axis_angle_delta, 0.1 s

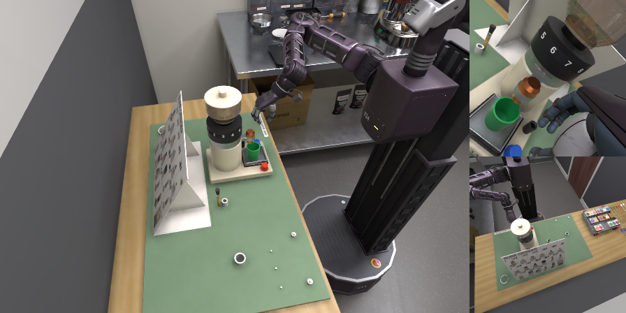R 449 -155 981, 1 0 -100, 100 -1 1, 24, tips 13 21 104, 20 57 106, 5 59 105, -8 34 55, -18 33 50. Base. Camera 691 644 1665, -11 -68 -73, -98 18 -2

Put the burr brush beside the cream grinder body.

position: 0.7 3.4 3.3; rotation: -0.54 0.83 -0.14 0.1; gripper: 2.5; thumb: 0.0 -0.1 0.0; index: 0.0 0.1 0.0; middle: 0.0 0.0 0.1; little: 0.0 0.0 0.0
base: 0.0 0.0 0.0
